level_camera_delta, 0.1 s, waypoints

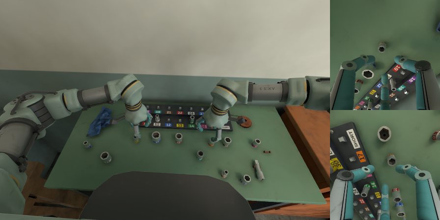R 197 570 345, 1 100 0, -73 1 -68, 56, tips 0 -36 147, 31 18 146, -31 18 146. L -115 570 362, 0 100 -1, -89 1 46, 52, tips 0 33 147, 29 -17 147, -29 -17 146. Base. Camera 644, 0 77 63, 100 0 0

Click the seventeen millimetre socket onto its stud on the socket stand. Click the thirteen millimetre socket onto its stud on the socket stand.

R518507473499501501501t500500500i500500500m499500500 L478507475500500500499t500500500i499500500m499500501 B500500500
